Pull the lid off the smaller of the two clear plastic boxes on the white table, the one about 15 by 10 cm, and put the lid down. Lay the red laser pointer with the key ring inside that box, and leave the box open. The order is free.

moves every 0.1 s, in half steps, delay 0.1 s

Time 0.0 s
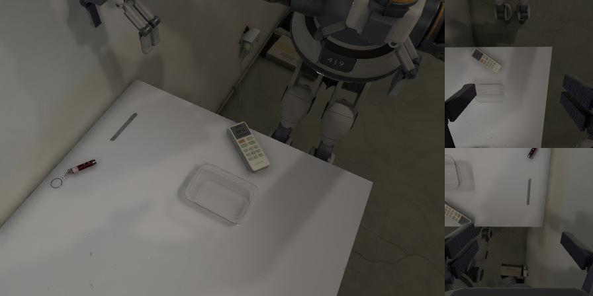C558 R453614386500600500412500547120e517560409 L557602351500600500588500453120e622560355

hold
R504504495500496500500 L496508497502496504500
R511508487500490500500e510506488 L490520494504492507500e508518476
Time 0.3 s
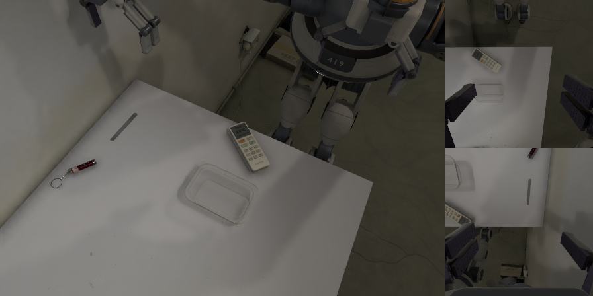C558 R454615386500600500411500546120e517560409 L556603351499600501589501454120e623560355

R521516476500482500500e519512476 L482538487507484514500e514534452
R531526464500472500500e526512475 L476558479514474522500e525550440
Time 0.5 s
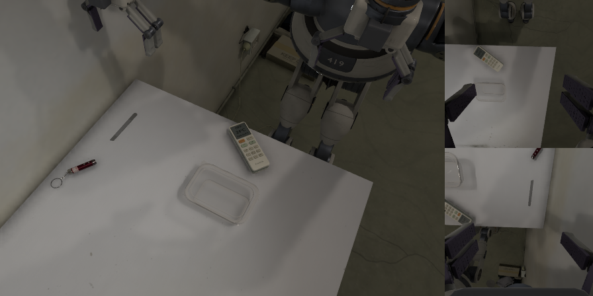C558 R456616383500600500408500540120e520562406 L554607350494600503591507459120e624564350

R538532456500464500500 L470568477518468527500e530560435
R545536447500458500500 L465572475522466529500e533562442
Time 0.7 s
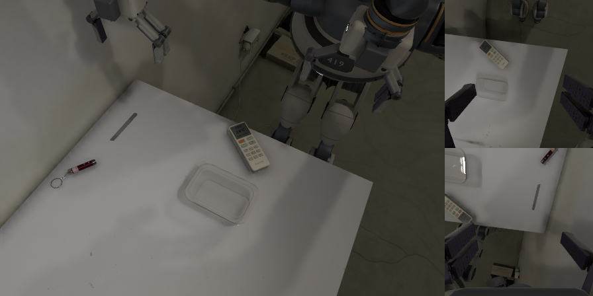C558 R459619380500600500405500531120e521562405 L552612348487599507593515467120e625567347

R548536444500456500500 L464568474526466529500e535554455
R548540446500454500500e520504492 L466568473528466528500e533554460
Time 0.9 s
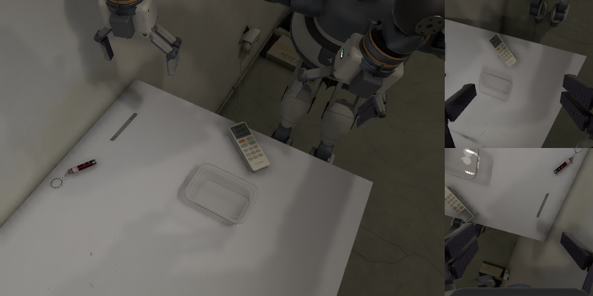C558 R464623374500600500401500515120e524563403 L548620345475596513595527481120e628573340

R548538444500454500500 L467566472530466527500
R548538444500456500500 L469564471530468527500
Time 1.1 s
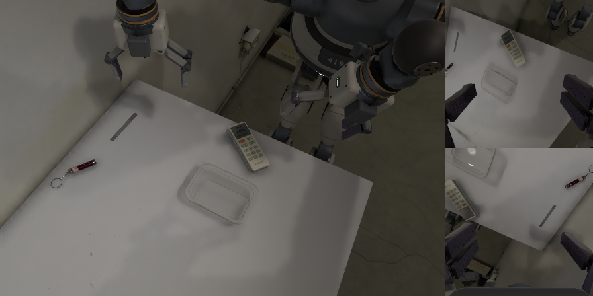C558 R470629366500600501400500493120e528564401 L543629342462590521592539501120e633582334

R548538444499456498500 L471560470532470526500
R548538446499456498500 L471558470534470523500
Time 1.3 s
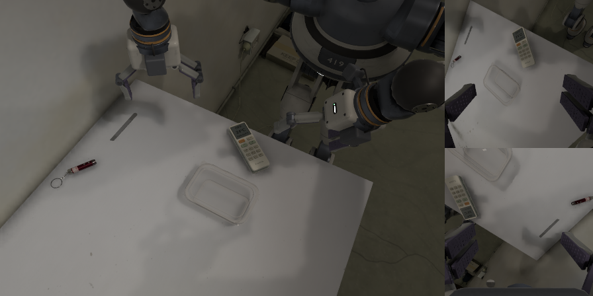C558 R474632362500600501402500481120e529565400 L541634339453585525588545512120e634585332

R546538445497456499500e501506493 L471556470536472522500
R548538444497456499500e489502497 L475554468539472523500
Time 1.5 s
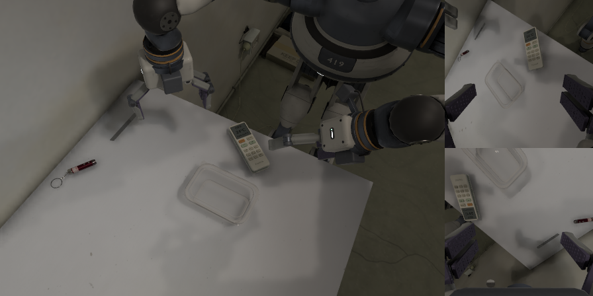C558 R479636356500600501407500464120e530567398 L537640336444577531583549528120e636591329

R548538444499456498500e482504496 L475552465539474523500
R546538445500456500500e478510493 L477548465540476520500
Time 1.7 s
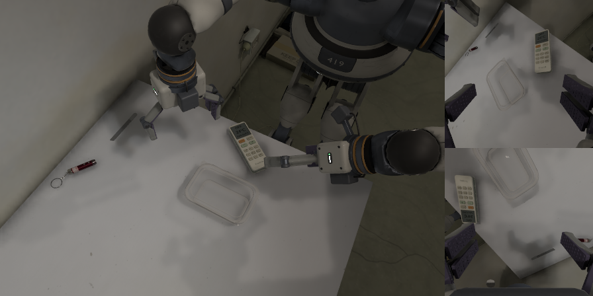C558 R485640349500600501414500449120e529567398 L535646333435567535575550543120e638599326

R546538445497456499500e475514491 L480548465542478521500
R548538446497456499500e475518486 L482546464544480520500
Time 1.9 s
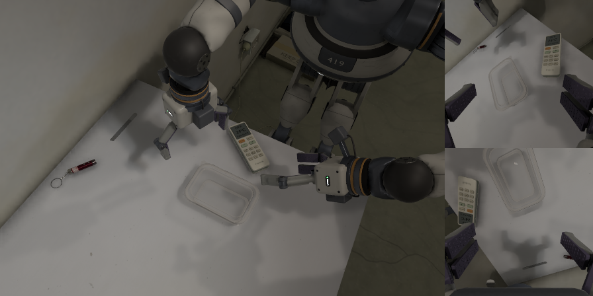C558 R490645343499600501424500435120e527568397 L532652329428557539568547557120e638608325

R545534447497458499500e476522483 L484544461544482520500
R539534453499462498500e480528479 L486546460545484517500
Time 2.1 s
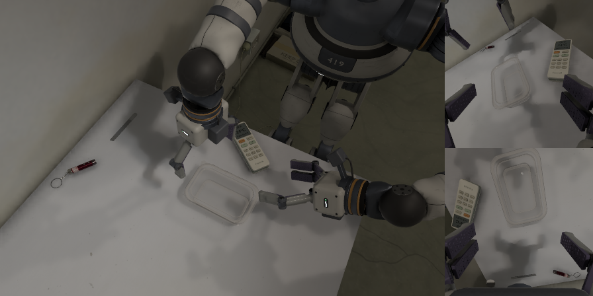C558 R496649336499600501439500421120e523572394 L530657324420542543559539571120e638622324

R530528462499470498500e484526481 L489544461545486517500
R521516476497480499500e488514490 L492536463542490516500
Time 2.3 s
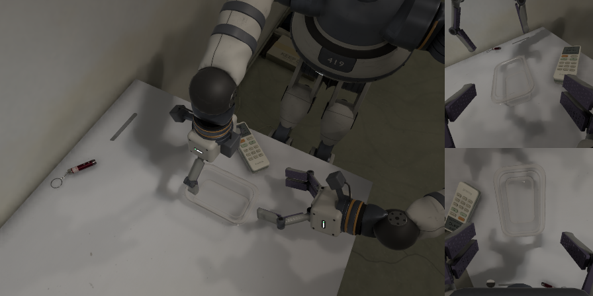C558 R499652332500600501447501415120e522574393 L529661321417533545554531578120e637627324

R511510487497490499500e493508495 L494532471534492514500
Re497502499 L496522479523494510500
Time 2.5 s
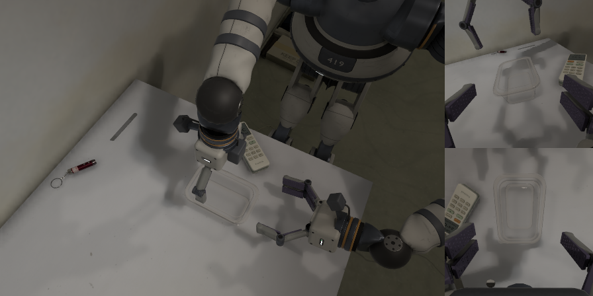C558 R501654330500600500453500412120e521576391 L528666317414519547550520585120e633638325

R500500500500500500500 L498512488514496506500
hold
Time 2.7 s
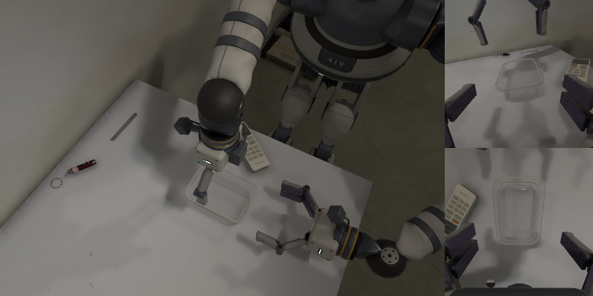C558 R501654330500600500453500412120e521576391 L528667315413515546549516586120e632640326

R500500500
hold
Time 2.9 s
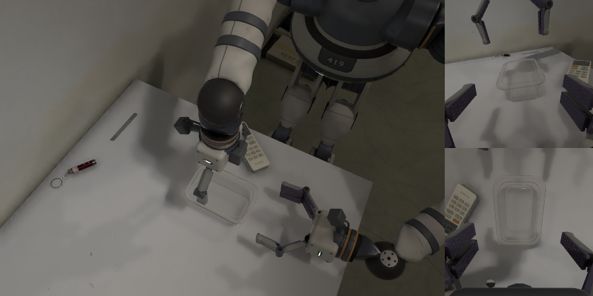C558 R501654330500600500453500412120e521576391 L528667315412514546548515586120e631641326

hold
R504506498
R509516495
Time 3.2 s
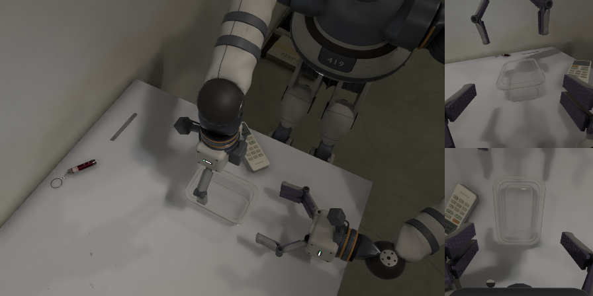C558 R501654330500600500453500412120e521576391 L528667315412514546548515586120e631641326

R516532492e499514489
R523546488500502500500e495520487
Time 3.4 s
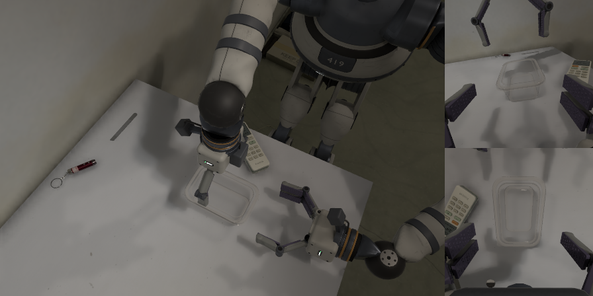C558 R502655329500600500453500412120e521577390 L528667315412514546548515586120e631641326

R522548486
R520546490
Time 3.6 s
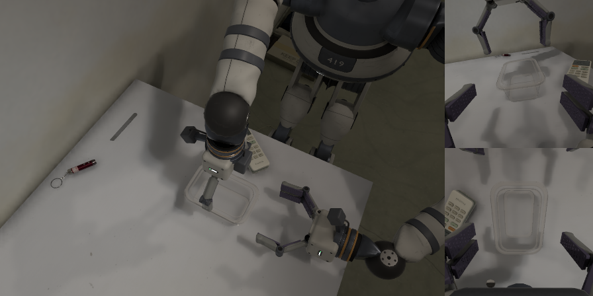C558 R504660328500600500453500412120e521579389 L528667315412514546548515586120e631641326

R512538494e491518491
R507532496e486514494
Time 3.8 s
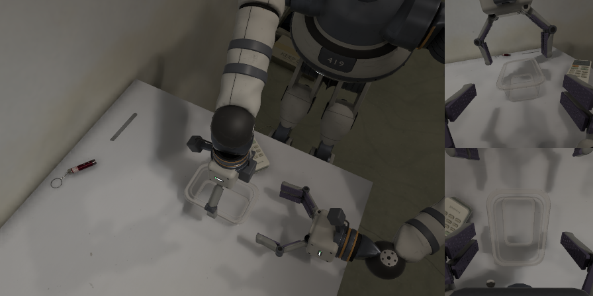C558 R506666327500600500452500412120e521582387 L528667315412514546548515586120e631641326

R504526498
R504522498
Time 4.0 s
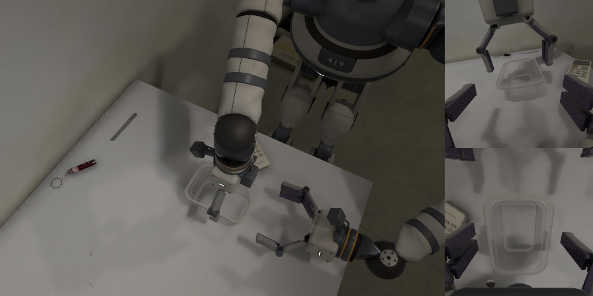C558 R507669326500600500452500412120e520584386 L528667315412514546548515586120e631641326

R502518499
hold
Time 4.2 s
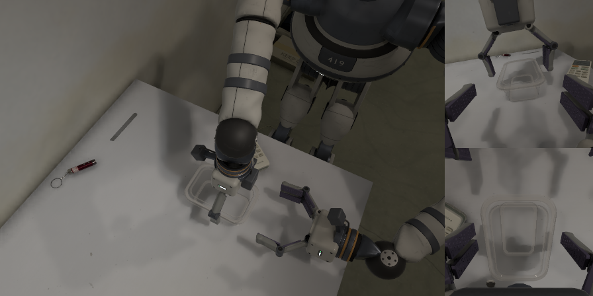C558 R508672326500600500453500412120e519585385 L528667315412514546548515587120e631641326

hold
R500500500500500500465
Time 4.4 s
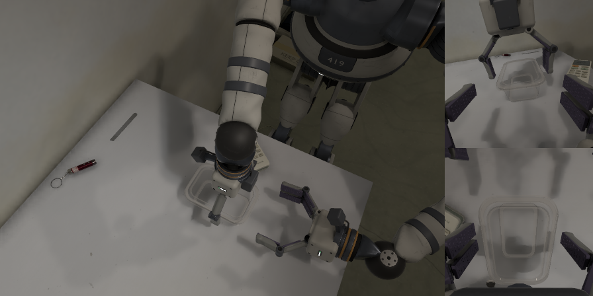C558 R508673326500600500453500412120e519585385 L528667315412514546548515586120e631641326

hold
hold
hold
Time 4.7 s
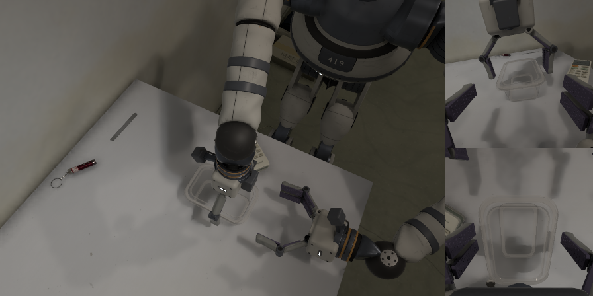C558 R508673326500600500453500412120e519585385 L528667315412514546548515586120e631641326

hold
hold
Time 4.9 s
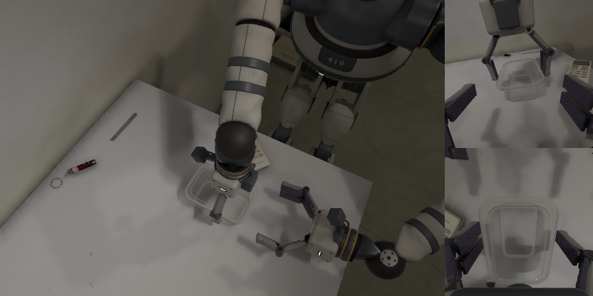C558 R508673326500600500453500412107e519585385 L528667315412514546548515586120e631641326

hold
hold
R500484500 L486502507
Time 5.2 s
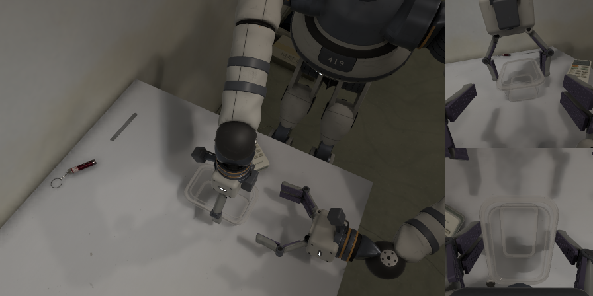C558 R508673326500600500453500412106e519585385 L528667315412514546548515586120e631641326

R500466500 L472506515500502500500
R498458501 L456510520
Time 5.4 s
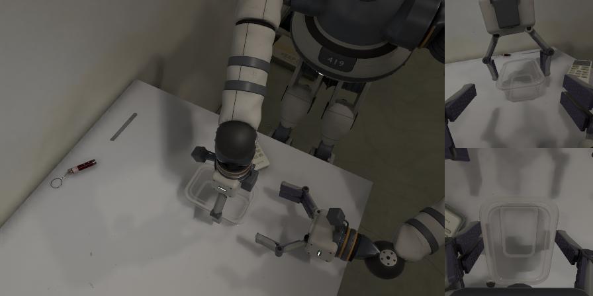C558 R508670326500600500453500412106e520584386 L526668316412514546548515586120e628641326

R500464500 L451512523
R500478500 L455512521
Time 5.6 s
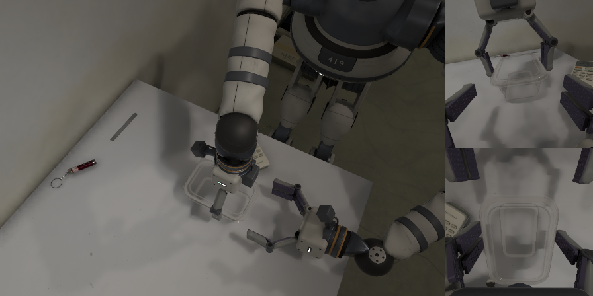C558 R507667326500600500452500412106e520583387 L522668318413514547549515586120e626641327

L468508517
L484506508
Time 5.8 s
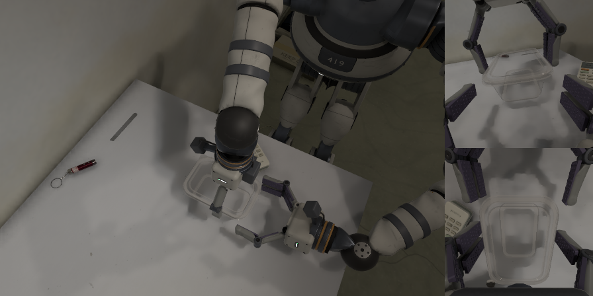C558 R508664326500600500453500412106e520582387 L517670320413514547549515586120e622642327

L495502503
hold
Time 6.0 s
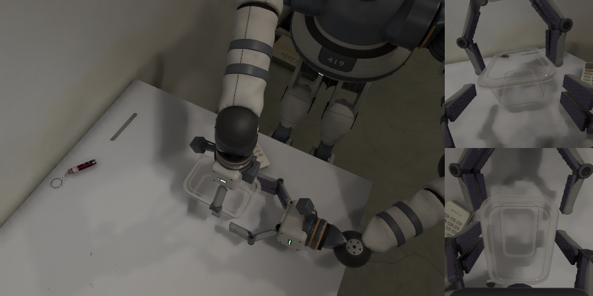C558 R507664326500600500453500412106e520582387 L515670322413514547549515586120e621643328

hold
L500500500500500500460
L500500500500500500460
L500500500500500500460
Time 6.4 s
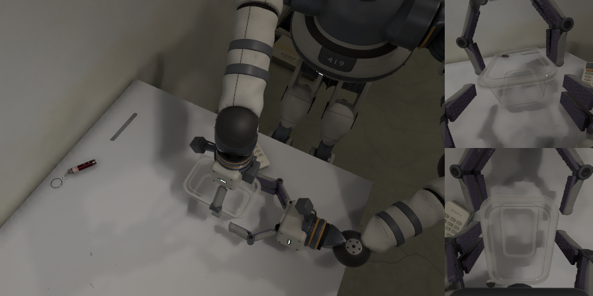C558 R507664326500600500452500412106e520582387 L515670322413514547549515586120e621643328

hold
L502500499500500500460
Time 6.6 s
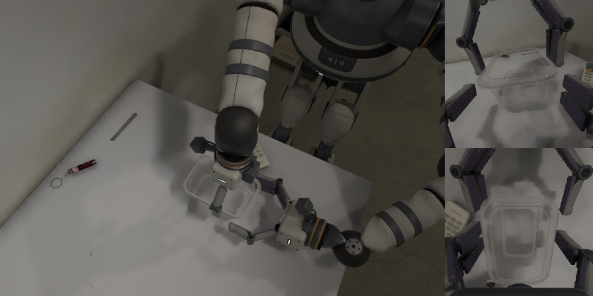C558 R507664326500600500452500412106e520582387 L515670322413514547549515586117e620643328

L500500500500500500462
hold
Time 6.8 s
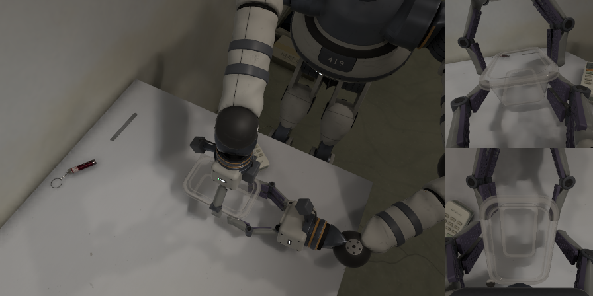C558 R508664326500600500452500412106e520582387 L515670321413514547548515586088e621643328

hold
L501500502
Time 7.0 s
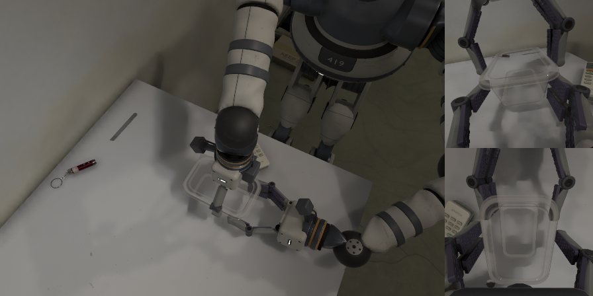C558 R507664326500600501453500412106e520582387 L515670321413514547548515586087e621643328

hold
R500496500
R499490498
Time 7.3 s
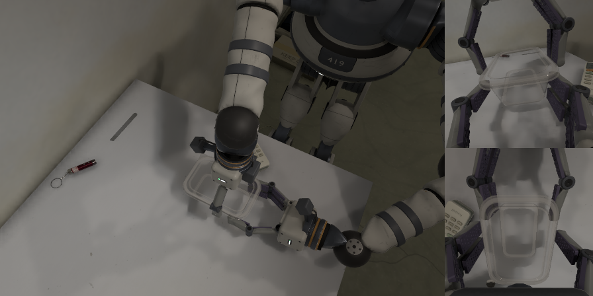C558 R508664326500600501453501412106e520582387 L515670321413514547548515586087e621643328

R501484497
R501480497
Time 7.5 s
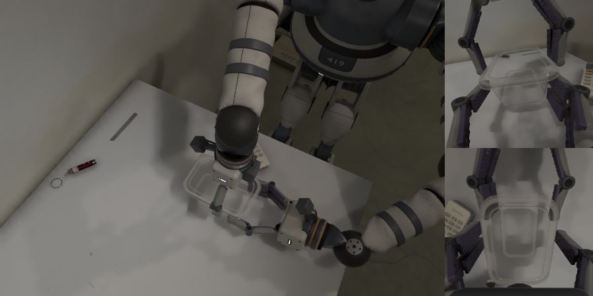C558 R507663326500600501453501412106e520581388 L515670321413513547548515586087e621643328

R500474500
R501470502
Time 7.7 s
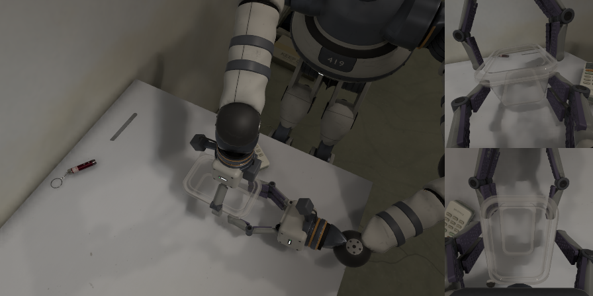C558 R508661326500600500452500412106e520581388 L515670322413514547549515586087e621643328

R500466500
R500466500
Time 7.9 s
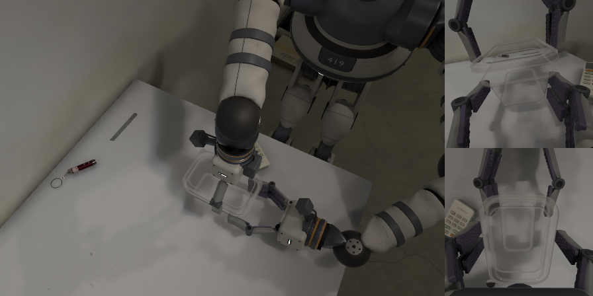C558 R508657326500600500453500412106e520579389 L515670322413514547549515586087e621643328

R500476500
R500490500
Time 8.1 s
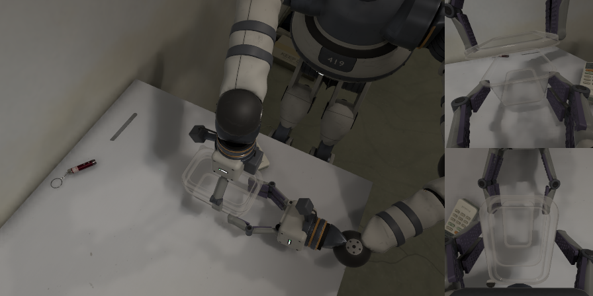C558 R508653326500600500453500412106e520578390 L515670322413514547549515586087e621643328

hold
hold
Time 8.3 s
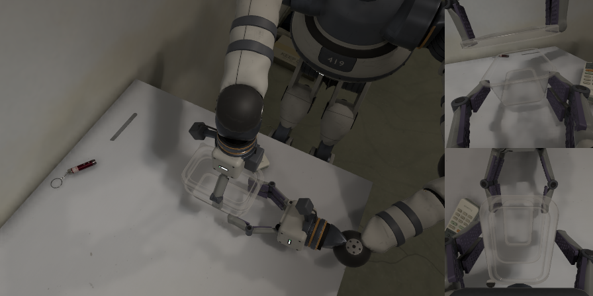C558 R508653326500600500453500412106e520578390 L515670322413514547549515586087e621643328

R487502509500508500500 L500502500499500498500
R471504517500516500500 L500504500498500496500
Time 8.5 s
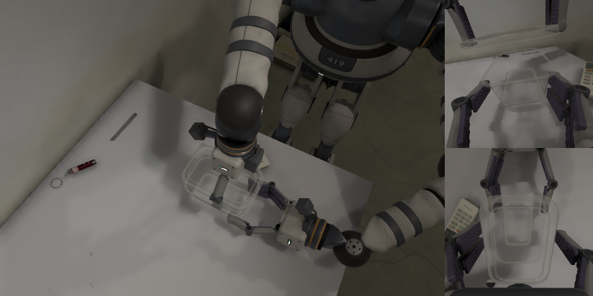C558 R508653326500600500453500412106e520578390 L515670322413514547549515586087e621643328

R449508531500524500500 L500506500497500495500
R432512542500534500500 L500506500497500495500
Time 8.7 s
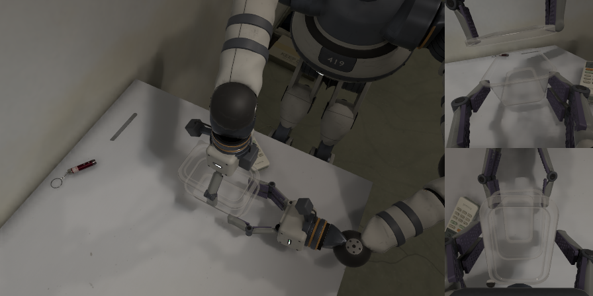C558 R505653328500600500447500415106e519577391 L515671322413515547549515586087e621642327

R422512549500540500500 L500506500497500495500
R417514552501542502500 L500506500497500495500
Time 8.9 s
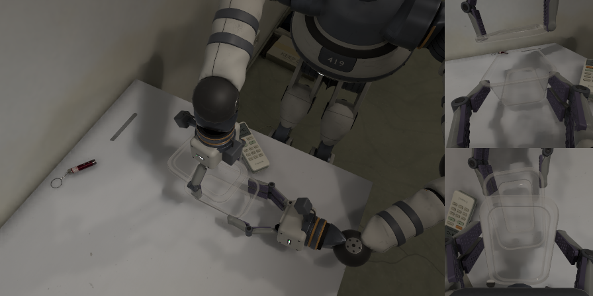C558 R497655332500600500437500422106e516575394 L515672322413517547549515586087e621642327

R413514554501544502500 L502506499
R413516554501544502500 L502506499498500496500
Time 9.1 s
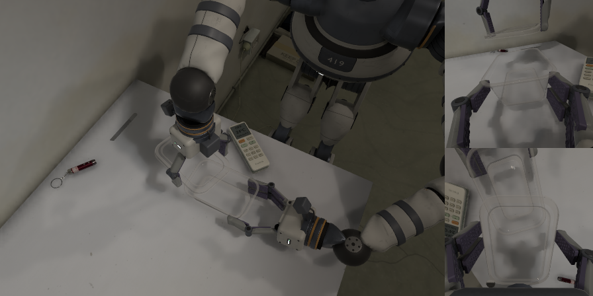C558 R488656338500600500425500433106e512573396 L515672322414520546549515586087e621641327

R415518553501546502500 L500508500498500496500
R417526549501546502500 L500508500498500496500
